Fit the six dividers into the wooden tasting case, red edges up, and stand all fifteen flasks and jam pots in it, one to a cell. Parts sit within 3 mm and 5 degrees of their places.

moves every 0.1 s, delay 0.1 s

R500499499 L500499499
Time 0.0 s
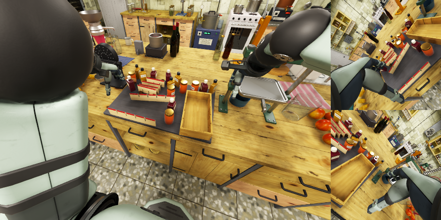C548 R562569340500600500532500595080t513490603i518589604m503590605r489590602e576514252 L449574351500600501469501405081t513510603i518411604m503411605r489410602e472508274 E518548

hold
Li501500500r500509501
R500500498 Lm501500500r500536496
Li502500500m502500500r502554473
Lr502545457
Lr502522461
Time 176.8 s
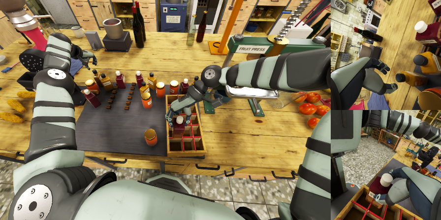C556 R516604302500590456400500501038t512513604i520563605m506564605r492536547e564520275 L389611406477597509467501405037t513485605i520437605m506436605r492466555e418563315 E513556

R531515479499497500500
R519516487
R509512494
R503506498
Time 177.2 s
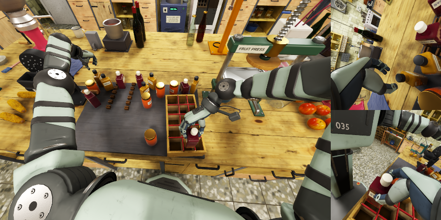C556 R525611296501589455400500499038t513513604i520563605m506564605r492536547e565520275 L389611406477597509467501405037t513485605i520437605m506436605r492466555e418563315 E513556

hold
hold
Rt503516498
L502501495
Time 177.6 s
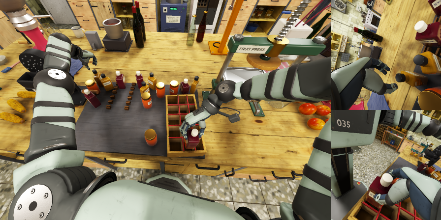C556 R526611296501589455400500498038t513513605i520563605m506564605r492536547e565520275 L389611406477597509467501405037t513485605i520437605m506436605r492466555e418563315 E513556

R500500499 L502507494
R499501499 L502510494500500501500
R499502499 L502512495
R500502499499500499500 L502511496e494504498
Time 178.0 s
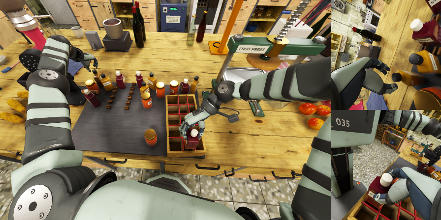C556 R525612296501589455400500498038t514513605i520564605m506564605r492536547e565521276 L389616405476597509468501405037t513485605i520437605m506436605r492466555e414563313 E513556

R501502499 L502511497e497505499
R501506499 L502508497t500497500i500503500m500503500
R501514499 L501505497t500495500i500505500m500505500
R501521499 Lt500495500i500505500
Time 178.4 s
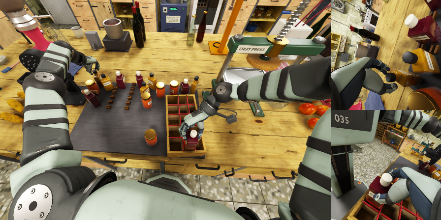C556 R525616297502589454400501498038t514513605i520564605m506564605r492536547e564523278 L390620405476597509468501405032t513483605i520439605m506438605r492466555e412564312 E513556

R501524499 Lt500495500i500505500m500505500
R501523499 L502499497t500495500i500505500m500505500
R500520499 L502499497t500495500i500505500m500505500
R500515498t501509499i499496499m499496499 Lt500495500i500505500m500505500
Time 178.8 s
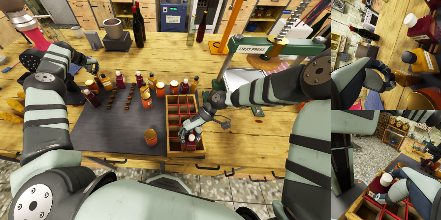C556 R525626297502589454400501498038t514513605i520564605m506564605r492536547e562529283 L390620405476597509467501405021t513478605i520445605m505444605r492466555e412564312 E513556

R501510498t500501500i500499500m500499500 Lt500498500i500501500m500503500
R501505499t500499500i500501500m500501500 Lt500495498i499503499m500502499
Lt501489497i499505498m500504498r500500498
Rt500499500i500501500m500501500 Lt501485495i499507498m499506497
